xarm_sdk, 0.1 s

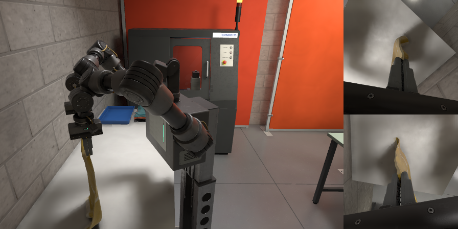R 466 -125 462, 0 0 -100, -100 1 0, 4. L 465 125 463, 0 0 -100, 100 0 0, 1. Base. Camera 513 936 934, -40 -83 -39, -90 43 1
right.set_servo_cartesian([466.1, -125.0, 462.0, 179.8, -0.1, -90.4])
right.set_gripper_position(31)
left.set_servo_cartesian([465.0, 124.8, 462.6, -180.0, 0.1, 90.0])
left.set_gripper_position(9)
base.move(0.0, 0.0, 0.0)

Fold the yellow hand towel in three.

right.set_servo_cartesian([466.1, -124.9, 462.0, 179.8, -0.1, -90.3])
right.set_gripper_position(7)
left.set_servo_cartesian([465.0, 125.0, 462.7, -180.0, 0.1, 90.0])
left.set_gripper_position(4)
